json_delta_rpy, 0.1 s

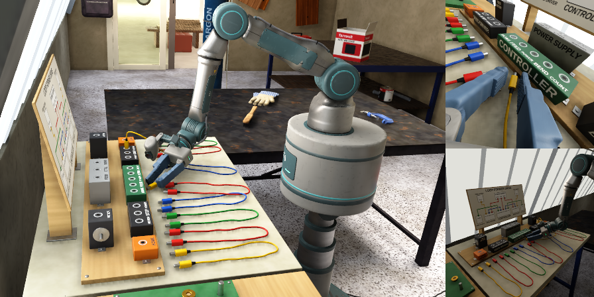R 643 151 22, 59 69 -43, 76 -65 -1, 24. Base. Camera 630 1396 655, -15 -91 -38, -99 13 7

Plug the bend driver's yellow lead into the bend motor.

{"arm": {"position": {"x": 0.1, "y": 0.3, "z": -0.1}, "grip": 0.00}}
